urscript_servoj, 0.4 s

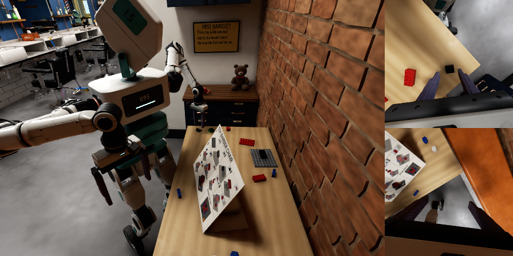R joints 116 55 -99 108 -72 98 -127, 420 -260 318, 0 0 -100, 0 -100 0, 128. L joints 61 145 -125 134 69 -36 -95, 1 475 56, 0 0 -100, -100 -5 0, 58. Torso joints 346. Base. Camera 907 -415 819, -63 57 -53, 69 72 -5
servoj([2.0202, 0.9645, -1.7218, 1.8832, -1.2606, 1.7018, -2.2209]) # right
rq_move(0) # right
servoj([1.0583, 2.5265, -2.1787, 2.3367, 1.1999, -0.6334, -1.6614]) # left
rq_move(139) # left
set_torso([0.346])
set_base([0.000, 0.000, 0.0000])

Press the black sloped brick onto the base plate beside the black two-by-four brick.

servoj([1.0119, 2.4575, -2.2299, 2.3090, 1.1277, -0.5412, -1.5742]) # left
set_base([0.000, 0.000, -0.0002])
